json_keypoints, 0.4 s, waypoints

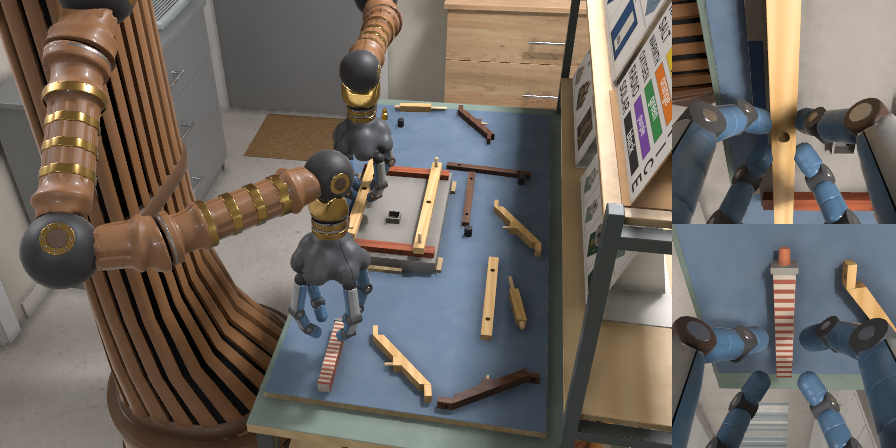R 487 -413 98, 0 -18 -98, 72 -68 12, 45, tips 0 -32 179, 33 0 179, 0 32 179, -32 0 179. L 462 -2 97, 0 0 -100, 70 71 0, 31, tips 0 25 178, 25 -1 178, 1 -26 178, -25 1 178. Base. Camera 759 -1334 1052, -21 76 -61, 97 22 -5
{"right": {"points": [486.2, -391.5, 216.6, 463.2, -390.4, 94.4, 510.2, -434.9, 102.5], "thumb": [0.0, -32.5, 178.9], "index": [32.6, -0.2, 178.8], "middle": [0.1, 32.4, 178.7], "ring": [-31.9, -0.4, 178.9]}, "left": {"points": [462.6, -2.5, 216.8, 480.3, 15.8, 96.8, 444.2, -20.7, 96.8], "thumb": [0.0, 25.3, 178.2], "index": [25.1, -1.2, 178.0], "middle": [1.0, -25.7, 178.0], "ring": [-24.8, 0.8, 178.3]}, "base": [0.0, 0.0, 0.000]}

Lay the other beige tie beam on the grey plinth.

{"right": {"points": [486.6, -391.9, 216.6, 463.4, -390.9, 94.4, 510.4, -435.4, 102.6], "thumb": [0.0, -32.7, 178.9], "index": [32.7, -0.3, 178.8], "middle": [0.1, 32.2, 178.7], "ring": [-31.6, -1.2, 178.1]}, "left": {"points": [462.3, -1.7, 196.6, 475.1, 11.1, 76.6, 449.3, -14.5, 76.6], "thumb": [1.0, 19.4, 175.4], "index": [19.1, 2.7, 176.0], "middle": [-3.0, -20.7, 176.0], "ring": [-19.8, -3.2, 176.3]}, "base": [-0.1, 0.2, 0.000]}
